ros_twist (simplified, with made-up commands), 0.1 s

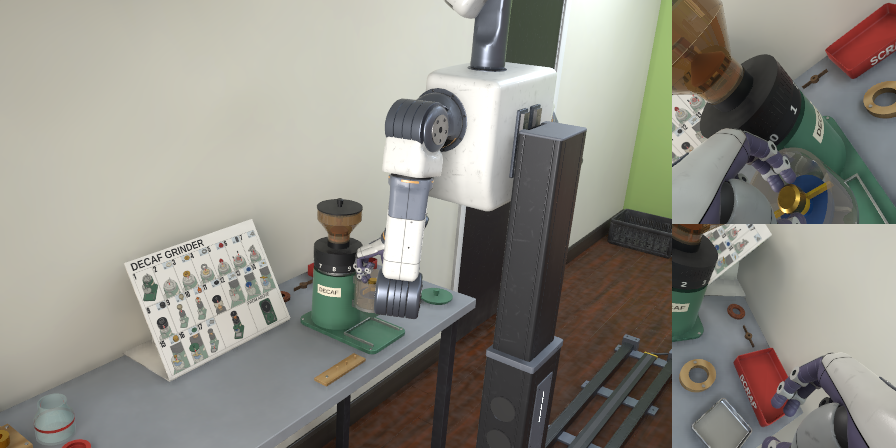R 437 -371 292, 0 0 -100, 82 57 0, 26, tips 15 26 124, 24 67 125, 7 67 125, -10 40 66, -21 39 60. L 327 -24 170, 0 -1 -100, -100 -6 0, 28, tips 15 -26 124, 24 -69 125, 6 -68 125, -10 -40 65, -21 -39 60. Base. Camera -642 1353 961, 58 -73 -36, -77 -63 3

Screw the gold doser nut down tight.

right_twist: {linear: {x: 0.000, y: 0.000, z: 0.000}, angular: {x: 0.00, y: 0.00, z: 0.00}}
right_gripper: {position: 0.027}
right_thumb: {thumb_x: 0.000, thumb_y: 0.000, thumb_z: 0.000}
right_index: {index_x: 0.000, index_y: 0.000, index_z: 0.000}
right_middle: {middle_x: 0.000, middle_y: 0.000, middle_z: 0.000}
right_ring: {ring_x: 0.000, ring_y: 0.000, ring_z: 0.000}
right_little: {little_x: 0.000, little_y: 0.000, little_z: 0.000}
left_twist: {linear: {x: 0.009, y: 0.008, z: -0.005}, angular: {x: -0.03, y: 0.00, z: 0.62}}
left_gripper: {position: 0.022}
left_thumb: {thumb_x: 0.000, thumb_y: 0.000, thumb_z: 0.000}
left_index: {index_x: 0.000, index_y: 0.000, index_z: 0.000}
left_middle: {middle_x: 0.000, middle_y: 0.019, middle_z: 0.000}
left_ring: {ring_x: 0.000, ring_y: 0.000, ring_z: 0.000}
left_little: {little_x: 0.000, little_y: 0.000, little_z: 0.000}
cmd_vel: {linear: {x: 0.000, y: 0.000}, angular: {z: 0.00}}
